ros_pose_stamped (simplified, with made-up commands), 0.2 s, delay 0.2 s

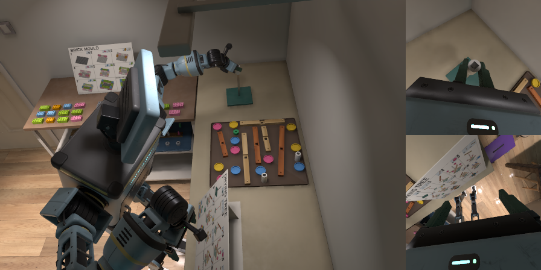R 430 -201 402, 0 0 -100, 0 -100 0, 110. L 233 831 216, 35 63 -70, 87 -50 -2, 24. Base. Camera 727 -471 1274, -35 56 -75, 91 39 -12
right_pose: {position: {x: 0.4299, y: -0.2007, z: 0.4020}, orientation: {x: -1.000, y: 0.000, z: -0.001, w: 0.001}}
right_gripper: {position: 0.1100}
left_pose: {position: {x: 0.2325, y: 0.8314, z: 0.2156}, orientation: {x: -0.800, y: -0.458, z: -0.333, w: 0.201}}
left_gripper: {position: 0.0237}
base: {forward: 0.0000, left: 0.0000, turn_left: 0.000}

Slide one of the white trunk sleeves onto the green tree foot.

right_pose: {position: {x: 0.4309, y: -0.1988, z: 0.4031}, orientation: {x: -1.000, y: 0.000, z: -0.001, w: 0.000}}
left_pose: {position: {x: 0.2318, y: 0.8305, z: 0.1203}, orientation: {x: -0.801, y: -0.463, z: -0.323, w: 0.198}}
left_gripper: {position: 0.0147}
base: {forward: 0.0001, left: 0.0000, turn_left: 0.000}
